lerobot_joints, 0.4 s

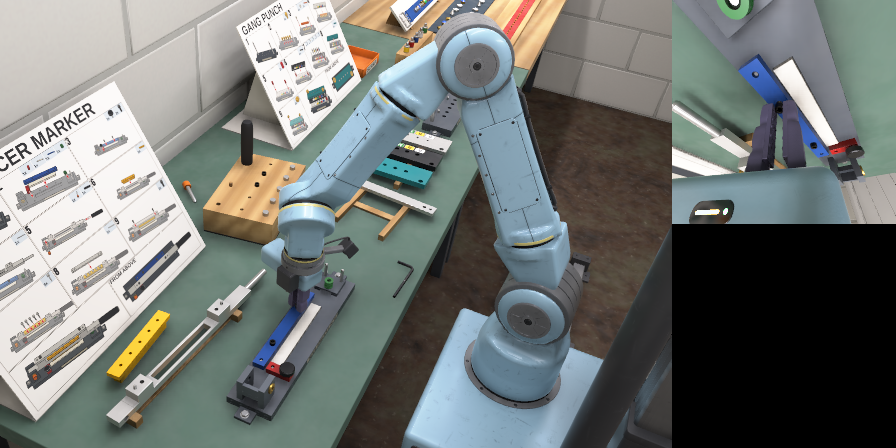R joints 4 23 27 128 -28 38 -44, 420 122 901, 0 1 -100, -95 31 0, 8. Torso joints 473. Base. Camera 85 862 1717, 28 -73 -62, -90 -42 9
{"j1.pos": 4.1, "j2.pos": 22.7, "j3.pos": 27.5, "j4.pos": 128.2, "j5.pos": -28.4, "j6.pos": 37.8, "j7.pos": -44.4, "grip.pos": 11, "t1.pos": 473.5, "forward.pos": 0.0, "left.pos": 0.0, "turn_left.pos": 0.0}

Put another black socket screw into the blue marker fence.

{"j1.pos": -7.5, "j2.pos": 21.4, "j3.pos": 13.4, "j4.pos": 127.7, "j5.pos": -18.5, "j6.pos": 37.0, "j7.pos": -0.6, "grip.pos": 0, "t1.pos": 473.5, "forward.pos": 0.0, "left.pos": -0.2, "turn_left.pos": 0.0}
